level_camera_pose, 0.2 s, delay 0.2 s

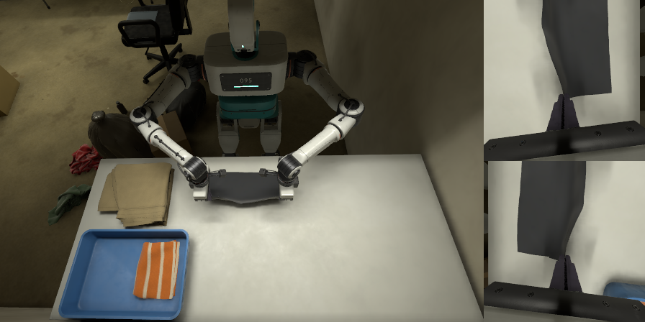R -194 988 370, 0 100 -3, -1 -3 -100, 2. L 115 987 366, 0 100 -2, 1 2 100, 2. Base. Camera 1869, -5 88 48, 100 5 0
R452747342500600497499497400002 L529747342500600498501502600002 B500500500

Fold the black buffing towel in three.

R452745347500600492499492400001 L529745347500600492501508600000
